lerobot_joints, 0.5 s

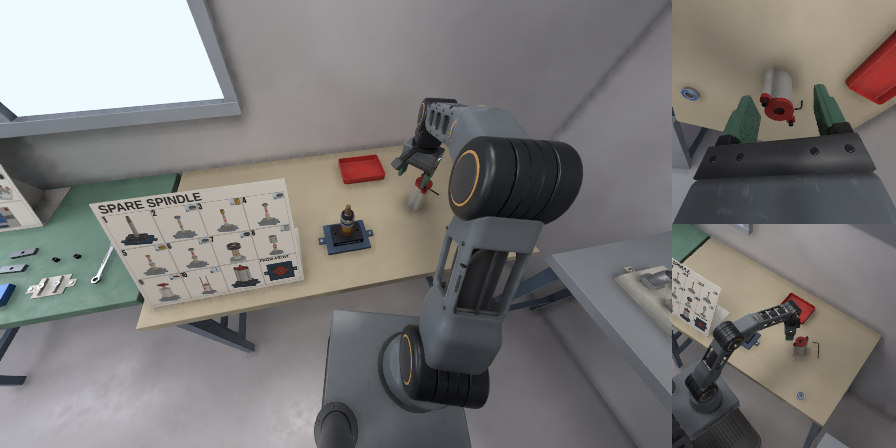R joints 2 25 88 0 68 35, 549 -16 167, 0 0 -100, 60 80 0, 67. Torso joints 465. Base. Head 5 54. Camera 13 173 633, 58 5 -81, 9 -100 0
{"j1.pos": 1.8, "j2.pos": 24.6, "j3.pos": 87.5, "j4.pos": -0.2, "j5.pos": 67.7, "j6.pos": 35.0, "grip.pos": 71, "t1.pos": 464.9, "forward.pos": 0.0, "left.pos": 0.0, "turn_left.pos": 0.0, "pan.pos": 5.2, "tilt.pos": 54.2}

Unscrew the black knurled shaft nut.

{"j1.pos": -8.3, "j2.pos": 15.3, "j3.pos": 98.5, "j4.pos": -0.4, "j5.pos": 66.5, "j6.pos": 87.5, "grip.pos": 60, "t1.pos": 464.9, "forward.pos": 0.0, "left.pos": 0.0, "turn_left.pos": 0.0, "pan.pos": 5.1, "tilt.pos": 54.2}
